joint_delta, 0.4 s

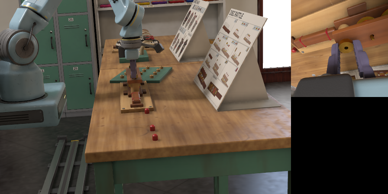R joints -35 38 -59 129 39 49 114, 438 -60 89, 0 0 -100, 11 99 0, 23. Torso joints 505. Base. Camera 386 -1626 405, 5 97 -25, 100 -7 -6

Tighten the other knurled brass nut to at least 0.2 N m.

R433578390516568594808477 B500500500
